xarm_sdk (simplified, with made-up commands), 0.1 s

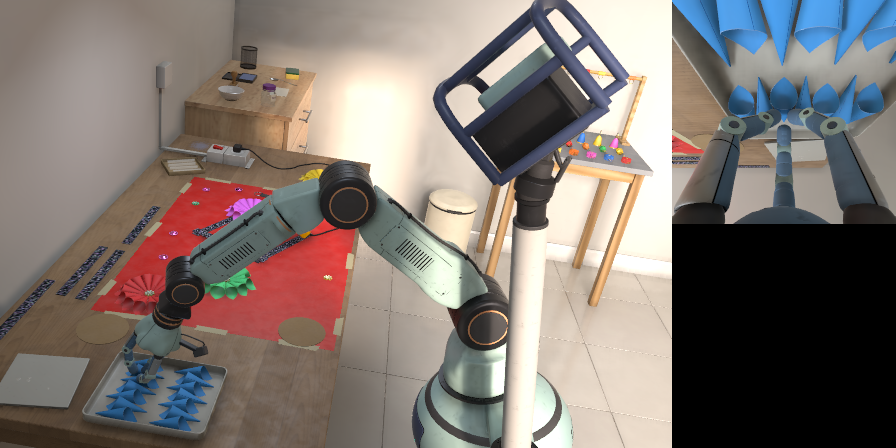R 622 102 790, 35 -1 -94, 48 86 17, 10, tips 0 -13 147, 11 7 147, -11 7 147. Base. Camera 218 1137 1722, 4 -89 -45, -99 -11 13
arm.set_servo_cartesian([621.9, 101.6, 789.7, 169.6, 17.5, 147.7])
arm.set_gripper_position(60)
arm.move_thumb(0.0, -12.6, 146.7)
arm.move_index(11.2, 6.9, 147.0)
arm.move_middle(-11.4, 6.8, 146.6)
base.move(0.0, 0.0, 0.0)

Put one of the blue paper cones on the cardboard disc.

arm.set_servo_cartesian([610.2, 102.1, 789.7, 169.6, 17.4, 147.7])
arm.set_gripper_position(58)
arm.move_thumb(0.0, -12.4, 146.3)
arm.move_index(11.1, 6.8, 147.0)
arm.move_middle(-10.9, 6.4, 146.3)
